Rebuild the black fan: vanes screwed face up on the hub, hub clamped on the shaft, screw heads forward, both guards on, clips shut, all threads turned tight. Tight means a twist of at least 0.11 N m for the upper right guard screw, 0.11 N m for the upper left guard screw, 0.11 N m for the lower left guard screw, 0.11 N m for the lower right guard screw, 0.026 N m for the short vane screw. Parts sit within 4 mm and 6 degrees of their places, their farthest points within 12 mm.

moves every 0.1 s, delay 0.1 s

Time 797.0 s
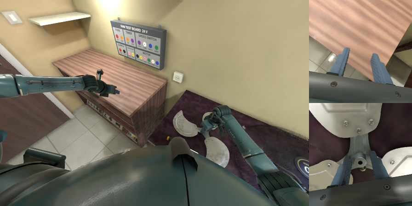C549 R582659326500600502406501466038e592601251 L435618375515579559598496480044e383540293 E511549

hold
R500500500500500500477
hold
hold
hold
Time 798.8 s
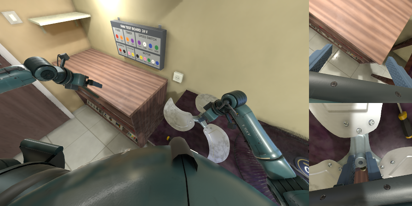C549 R564623328484596524423503437023e597598250 L414588357515579560598496481110e368539262 E511549

R469460503512486505500 L485480488
R469460503512486505500 L492489494
R469460503513487504500
R469460502513487504500
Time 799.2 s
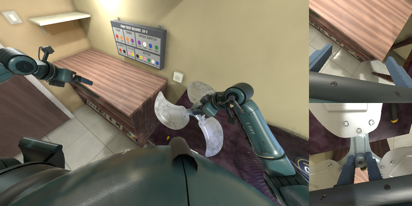C549 R551606329471589536437510423023e596597253 L408581353515579560598496481110e367542253 E511549

R468461502513487504500
R468461502514488504500
R467461502515488504500
R466461501515488504500
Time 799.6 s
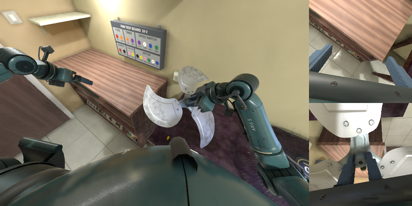C549 R537590330459579546450523416023e593596258 L408581353515579560598496481110e367542253 E511549

R465462501515489504500
R465463502516490504500
R466464502516490504500
R472470501513491503500
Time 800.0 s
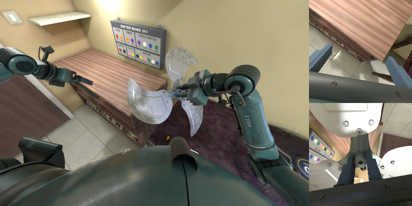C549 R523574331447565555463540416023e588595265 L408581353515579560598496481110e367542253 E511549

R479477500510494502500
R489487500506497501500
R496495499
hold
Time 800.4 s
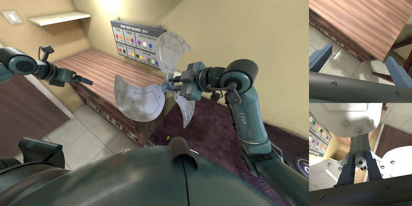C549 R515567331442557558468549419023e584593270 L408581353515579560598496481110e367542253 E511549

hold
R501499500500500501500
hold
hold
hold
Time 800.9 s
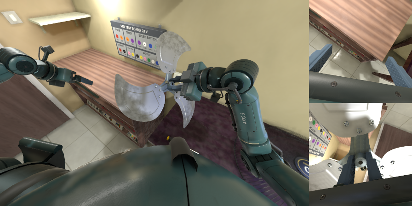C549 R515567331441557558468549419023e584593269 L408581353515579560598496481110e367542253 E511549

B500499493
B499496478
B497493460
B496491446
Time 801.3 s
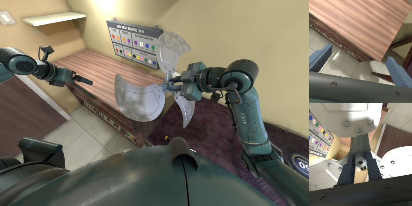C549 R515567331441557558468549419023e584593271 L408581353515579560598496481110e367542251 E512549

L501499499 B495490437
B495490434
B495490436
B496491445
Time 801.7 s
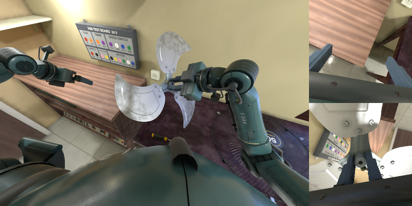C549 R515567331441557558468549419023e583593272 L408581353515579560598496481110e366542250 E511549

B497493458
B499496476
B500499492
B500500499
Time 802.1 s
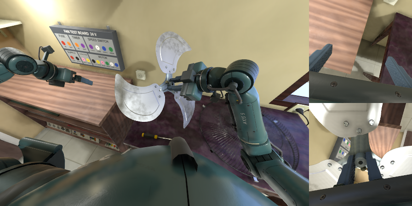C549 R515567331441557558468549419023e584594269 L408581353514579560598497481110e367542253 E511549

B500500498
B500499495
B500499493
B499499492
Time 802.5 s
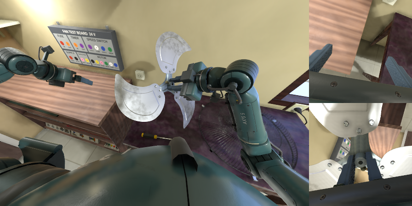C549 R515567331441557558468549419023e584593269 L408581353515579560598496481110e367542253 E511549

B499498490
B499498489
B499498488
B499498486
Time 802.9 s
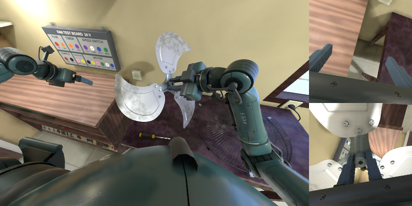C549 R515567331441557558468549419023e584593270 L408581353515579560598496481110e367542253 E511549

B499497485
B499497484
B499497483
B499498483
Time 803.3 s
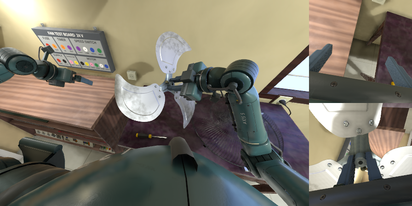C549 R515567331441557558468549419023e584593270 L408581353515579560598496481110e367542253 E511549

B499498483
B499497482
B499497482
B499497482
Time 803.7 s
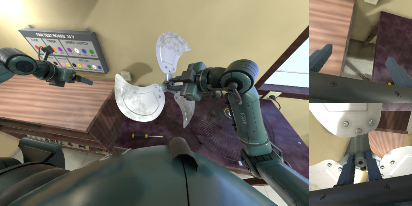C549 R515567331441557558468549419023e585593269 L408581353515579560598496481110e367542253 E511549

B499497482
B499497483
B499497483
B499497484
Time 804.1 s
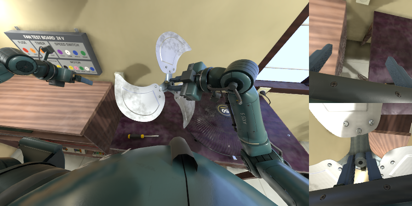C549 R515567331441557558468549419023e584593270 L408581353515579560598496481110e367542253 E511549

B499498485
B499498486
B499498487
B499498489
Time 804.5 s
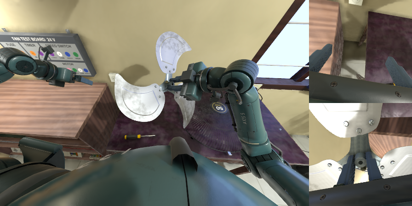C549 R515567331441557558468549419023e584593270 L408581353515579560598496481110e367542253 E511549

B499498490
B499498491
B500499493
B500500495
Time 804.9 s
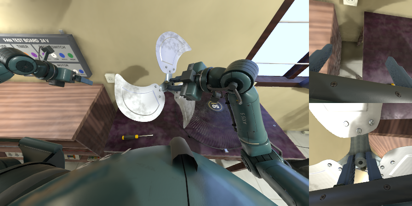C549 R515567331441557558468549419023e584593269 L408581353515579560598496481110e367542253 E511549

B500500496
hold
hold
hold
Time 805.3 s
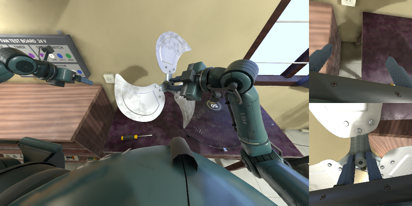C549 R515567331441557558468549419023e584593269 L408581353515579560598496481110e367542253 E511549

B500499499
B500499498
B500500497
B500500497
B500499496
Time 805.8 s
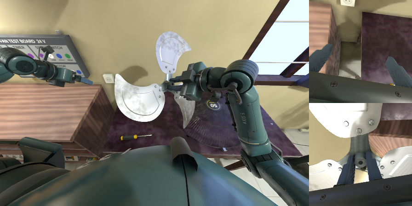C549 R515567331441557558468549419023e584593269 L408581353515579560598496481110e367542253 E511549

B499499496
B499499495
B500499495
B500499494
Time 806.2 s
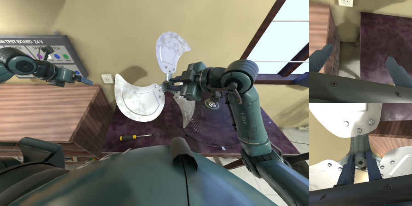C549 R515567331441557558468549419023e584593269 L408581353515579560598496481110e367542253 E511549

B500499494
B499499493
B499499493
B499499493
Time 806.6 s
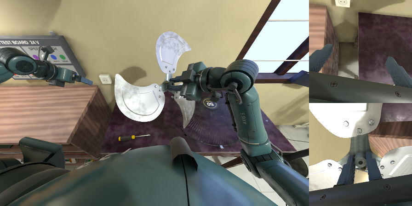C549 R515567331441557558468549419023e584593269 L408581353515579560598496481110e367542253 E511549

B500499492
B500499492
B500499491
B499498491
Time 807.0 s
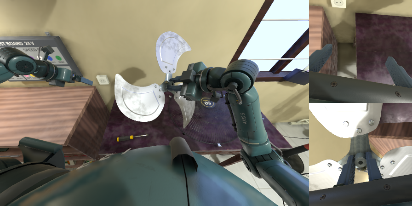C549 R515567331441557558468549419023e584593269 L408581353515579560598496481110e367542253 E511549

B499498491
B499498491
B500499491
B500499491
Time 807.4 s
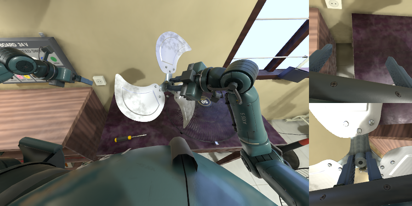C549 R515567331441557558468549419023e584593269 L408581353515579560598496481110e367542253 E511549

B500499491
B499498491
B499498491
B499498491
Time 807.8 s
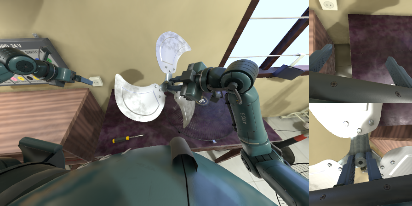C549 R515567331441557558468549419023e584593269 L408581353515579560598496481110e367542253 E511549

B500499491
B500499491
B499499492
B499499492
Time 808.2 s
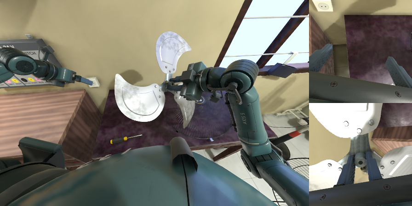C549 R515567331441557558468549419023e584593269 L408581353515579560598496481110e367542253 E511549

B499499492
B500498492
B500498493
B500499494
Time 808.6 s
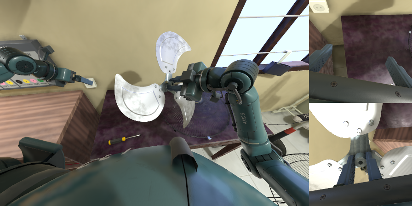C549 R515567331441557558468549419023e584593269 L408581353515579560598496481110e367542253 E511549

B499499494
B499499494
B500499494
B500500495
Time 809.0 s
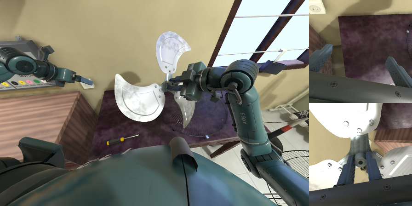C549 R515567331441557558468549419023e584593269 L408581353515579560598496481110e367542253 E511549

B500500496
B500499497
B500499497
B500499497
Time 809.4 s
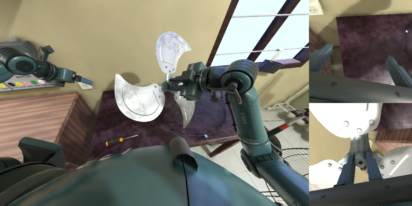C549 R515567331441557558468549419023e585593269 L408581353515579560598496481110e367542253 E511549

hold
hold
B499500499
B499499494
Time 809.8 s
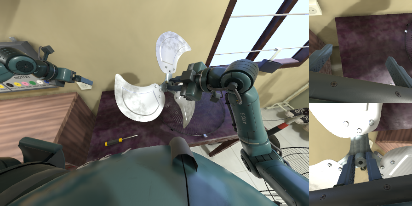C549 R515567331441557558468549419023e584593269 L408581353515579560598496481110e367542253 E511549

B499497481
B498495464
B496492449
B495490439
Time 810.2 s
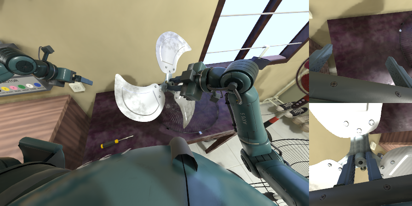C549 R515567331441557558468549419023e583593271 L408581353515579560598496481110e366542251 E511549

B495489434
B496490435
B496491442
B497493456
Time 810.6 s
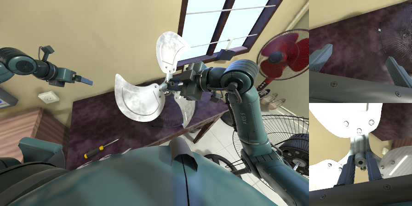C549 R515567331441557558468549419023e583593271 L408581353515579560598496481110e366542251 E511549

B498495472
hold
B500500498
B500500499
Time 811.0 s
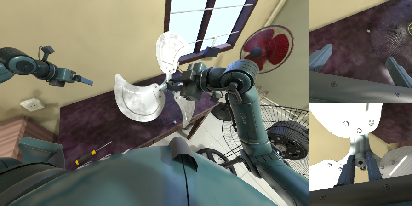C549 R515567331441557558468549419023e584593269 L408581353514579560598496481110e367541253 E511549

B500499496
B500499494
B500499492
B499499490
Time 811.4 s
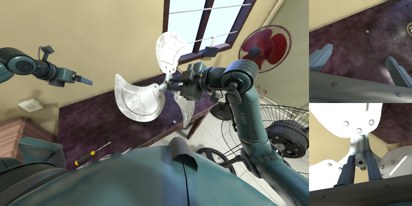C549 R515567331441557558468549419023e584593270 L408581353515579560598496481110e367542253 E511549

B499498489
B499498488
B499497487
B499497485
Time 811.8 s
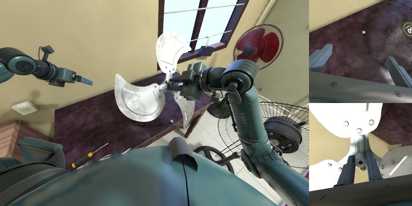C549 R515567331441557558468549419023e584593270 L408581353515579560598496481110e367542253 E511549

B499497484
B499498483
B499498483
B499497483
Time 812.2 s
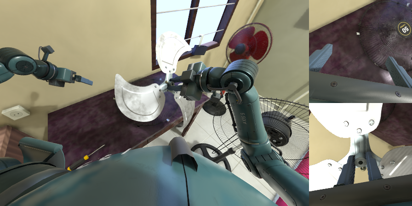C549 R515567331441557558468549419023e584593270 L408581353515579560598496481110e367542252 E511549

B499497482
B499497482
B499497482
B499497482
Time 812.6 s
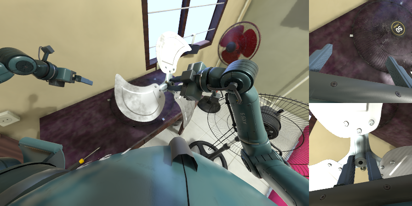C549 R515567331441557558468549419023e584593270 L408581353515579560598496481110e367542253 E511549

B499497482
B499497483
B499497484
B499498485
